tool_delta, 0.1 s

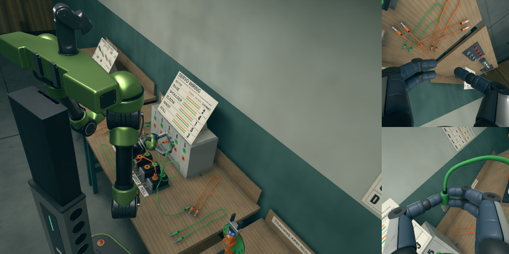R 19 927 1102, 98 -8 -17, -10 56 -82, 7, tips 0 -13 128, 12 11 130, -12 11 130. L -400 1015 1656, -14 85 51, -93 -29 23, 30, tips 0 24 129, 12 -23 131, -12 -23 131. Base. Camera 1359, 7 59 81, 99 -11 0

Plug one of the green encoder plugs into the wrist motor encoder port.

R432495460509491484493t500517489i500484489m500485491 L500500500500500500501t500500500i500500500m500500500 B500500500
